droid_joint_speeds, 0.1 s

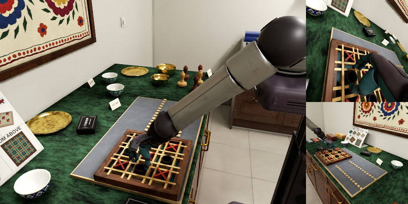R joints -74 81 -43 89 17 17 78, 502 275 77, 0 0 -100, 87 -49 0, 47, tips 15 16 124, 24 77 125, 6 78 125, -10 40 64, -22 40 58. Torso joints 886. Base. Camera 256 861 643, 28 -84 -46, -95 -32 -1

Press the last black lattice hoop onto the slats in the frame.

[0.05, -0.02, 0.06, 0.02, 0.02, -0.09, -0.02, 0.73, 0.000, 0.000, 0.000, 0.001, -0.011, 0.001, 0.000, -0.011, 0.001, 0.000, 0.000, 0.000, 0.000, 0.000, 0.000, 0.000, 0.000, 0.000, 0.00]
